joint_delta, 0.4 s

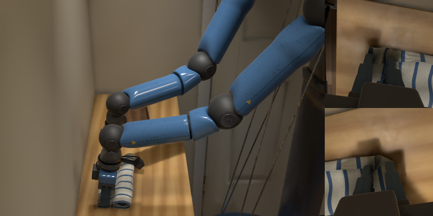R joints -17 24 63 -4 -80 30, 585 -77 24, 14 -3 -99, -22 -97 0, 22. L joints -12 32 51 0 -74 -1, 630 100 23, 14 -3 -99, -23 -97 0, 21. Torso joints 730. Base. Camera 726 1161 978, -21 -83 -52, -97 24 1

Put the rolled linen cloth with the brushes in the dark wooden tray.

R501499502500500499500 L502500500500500498501 B500500500
